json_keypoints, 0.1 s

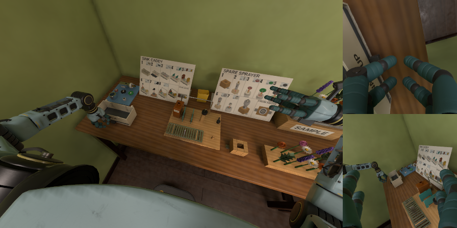R 478 -248 421, 31 95 -7, 86 -31 -41, 112, tips 19 -66 131, 19 66 131, -19 66 131, -19 -66 131. L 389 530 79, 0 0 -100, -95 33 0, 9, tips 19 13 131, 19 -12 131, -19 -12 131, -19 12 131. Base. Camera 124 20 697, 58 15 -80, 25 -97 0
{"right": {"points": [440.2, -361.4, 429.5, 421.3, -227.1, 448.1, 534.0, -268.3, 393.8], "thumb": [18.6, -65.9, 131.2], "index": [18.6, 65.7, 131.2], "middle": [-18.6, 65.7, 131.2], "ring": [-18.6, -65.7, 131.2]}, "left": {"points": [388.9, 529.4, 199.0, 375.0, 534.5, 79.1, 402.4, 525.0, 79.0], "thumb": [18.6, 13.0, 130.9], "index": [18.6, -12.3, 130.9], "middle": [-18.6, -12.3, 131.0], "ring": [-18.6, 12.2, 131.2]}, "base": [0.0, 0.0, 0.000]}

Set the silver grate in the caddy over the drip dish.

{"right": {"points": [440.3, -361.3, 429.2, 421.4, -227.1, 447.9, 534.1, -268.3, 393.7]}, "left": {"points": [389.0, 529.9, 198.3, 374.6, 527.0, 78.2, 403.3, 533.4, 78.3], "thumb": [18.6, 13.1, 130.7], "index": [18.6, -12.6, 131.0], "middle": [-18.6, -12.5, 131.2], "ring": [-18.6, 12.1, 131.2]}, "base": [0.1, 0.0, 0.000]}
